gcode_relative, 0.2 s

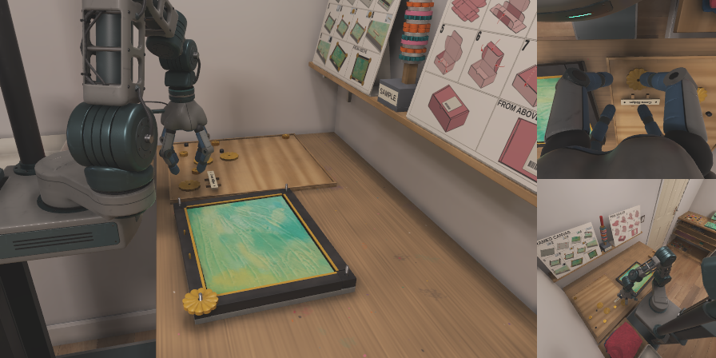R 289 151 92, 0 0 -100, 72 69 0, 66, tips 0 -43 158, 42 0 157, 0 43 158, -42 0 157. Base. Camera 256 -844 520, 21 87 -44, 97 -23 1

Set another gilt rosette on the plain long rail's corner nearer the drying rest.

G91 G1 X0.5 Y20.9 Z-19.7 A0.1 B0.2 C0.6 S67.0
